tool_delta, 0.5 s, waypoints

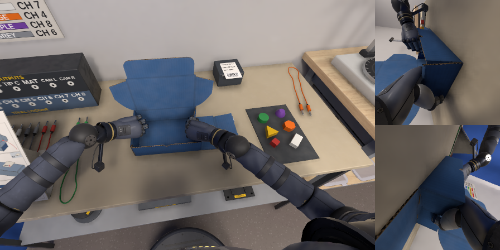R 21 563 428, -13 35 93, -99 0 -14, 0, tips 16 39 124, 17 52 125, 6 45 63, -10 43 56, -22 42 51. L -198 585 408, -6 73 68, -100 0 -9, 15, tips 13 -30 124, 21 -59 125, 4 -60 124, -13 -58 122, -28 -59 109. Camera 615, 0 81 59, 100 0 0

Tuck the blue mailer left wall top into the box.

R506500504500499500500t505525489i505478489m500500500r500500500l500500500 L467501442498535496556t502523500i499463497m500473501r500470500l500473501
